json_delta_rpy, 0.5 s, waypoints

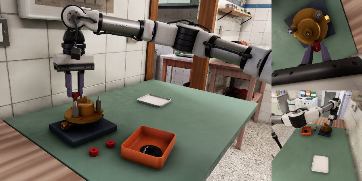R 831 198 975, 0 1 -100, 40 92 1, 23. Base. Camera 322 626 1183, 53 -80 -29, -83 -56 5

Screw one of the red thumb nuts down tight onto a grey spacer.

{"arm": {"position": {"x": 0.6, "y": -0.5, "z": -0.1}, "rotation": {"roll": -0.6, "pitch": 0.2, "yaw": -65.7}, "grip": 0.00}, "base": {"forward": -0.1, "left": 0.0, "turn_left": 0.0}}
